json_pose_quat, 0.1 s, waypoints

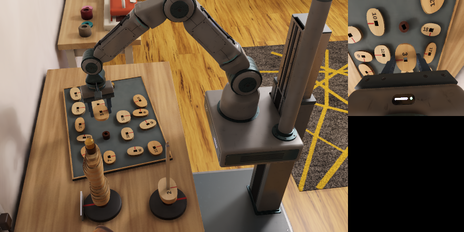R 592 -7 74, 0 1 -100, 97 23 1, 56. Base. Camera 438 1070 1014, -9 -73 -67, -99 11 1
{"arm": {"position": [0.592, -0.007, 0.074], "rotation": [0.001, -0.621, -0.784, -0.005], "gripper": 0.056}, "base": [0.000, 0.000, 0.000]}

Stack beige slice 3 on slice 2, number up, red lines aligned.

{"arm": {"position": [0.558, 0.040, 0.163], "rotation": [0.001, -0.621, -0.784, -0.004], "gripper": 0.052}}
